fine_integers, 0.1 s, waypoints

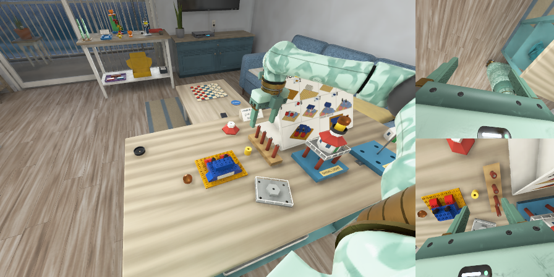R 475 -480 925, 1 1 -100, -23 -97 -1, 70. L 533 382 1063, 0 0 -100, 0 -100 0, 110. Base. Camera 179 -47 1279, 62 -41 -67, -56 -83 0
47470,-47981,92467,-31139,3625,-95,6998,53342,38169,106305,31397,0,-6,11000,0,0,0

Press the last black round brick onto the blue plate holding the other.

47325,-49171,92312,-31208,3688,59,6998,53362,38205,106300,31397,-7,3,11000,-1,0,-2
